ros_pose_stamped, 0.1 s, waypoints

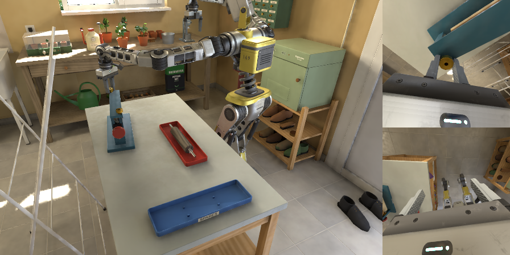R 436 31 412, 0 0 -100, 0 -100 0, 110. L 357 687 194, 0 0 -100, -38 93 0, 30. Base. Camera -908 1183 720, 66 -56 -51, -65 -76 0
right_pose: {position: {x: 0.4364, y: 0.0315, z: 0.4122}, orientation: {x: -1.000, y: 0.000, z: -0.001, w: 0.000}}
right_gripper: {position: 0.1100}
left_pose: {position: {x: 0.3573, y: 0.6867, z: 0.1937}, orientation: {x: -0.193, y: 0.981, z: 0.000, w: 0.000}}
left_gripper: {position: 0.0302}
base: {forward: 0.0000, left: 0.0000, turn_left: 0.000}

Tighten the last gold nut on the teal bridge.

right_pose: {position: {x: 0.4365, y: 0.0306, z: 0.4122}, orientation: {x: -1.000, y: 0.001, z: -0.001, w: 0.000}}
left_pose: {position: {x: 0.3570, y: 0.6869, z: 0.1946}, orientation: {x: -0.066, y: 0.998, z: 0.000, w: 0.000}}
left_gripper: {position: 0.0000}
base: {forward: -0.0005, left: 0.0000, turn_left: 0.000}
